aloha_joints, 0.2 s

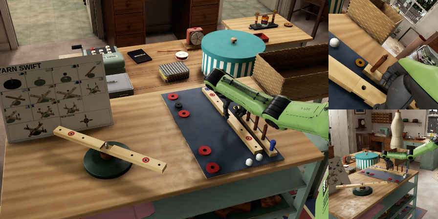R joints 35 43 49 -108 106, 403 -617 57, -4 5 -100, -77 -64 0, 43, tips 15 18 124, 24 75 125, 6 76 126, -10 40 66. Torso joints 768. Base. Camera 284 558 947, 27 -75 -60, -94 -35 1
[0.611, 0.759, 0.852, -1.890, 1.843, 0.44, 0.015, 0.018, 0.124, 0.024, 0.075, 0.125, 0.006, 0.076, 0.126, -0.010, 0.040, 0.066, 0.768, 0.000, 0.000, 0.000]

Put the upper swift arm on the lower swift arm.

[0.611, 0.754, 0.837, -1.874, 1.848, 0.45, 0.015, 0.018, 0.124, 0.024, 0.075, 0.125, 0.006, 0.076, 0.126, -0.010, 0.040, 0.066, 0.768, 0.000, 0.000, 0.000]
